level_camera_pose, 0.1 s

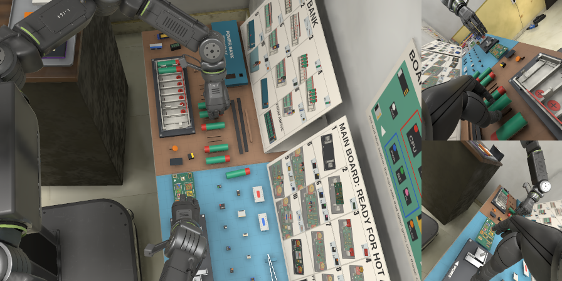R -57 1205 311, 0 100 0, -7 0 100, 81, tips 13 -10 103, 18 89 104, 3 90 105, -11 90 102, -24 88 86. L 17 1258 634, 0 100 0, -13 0 99, 5, tips 13 -26 104, 13 -51 105, 6 -36 54, -8 -34 49, -18 -33 44. Base. Camera 2140, 1 92 40, 100 -1 0
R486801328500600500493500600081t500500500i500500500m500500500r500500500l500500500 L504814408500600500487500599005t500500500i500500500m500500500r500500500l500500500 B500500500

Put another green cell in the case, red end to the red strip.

L501806412500600500487500599000t502485495i502513496m500499499r500499499l500499499
